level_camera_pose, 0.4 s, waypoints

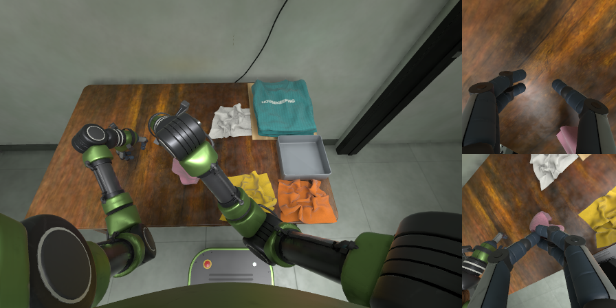R -161 536 371, 0 90 44, 86 23 -45, 0, tips 0 -7 145, 12 3 147, -12 3 147. L -388 745 440, -9 98 19, 79 -5 62, 39, tips 0 29 146, 12 -27 146, -12 -28 147. Base. Head 0 60. Camera 859, 0 87 50, 100 0 0
R460634343500590544586523455000t500500500i500500500m500500500 L403686360491598519579495562039t500500500i500500500m500500500 B500500500 E500500

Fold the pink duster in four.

R465647350500592540586520453000t500509496i500491496m500492496 L403687358491598519578495562039 E501500
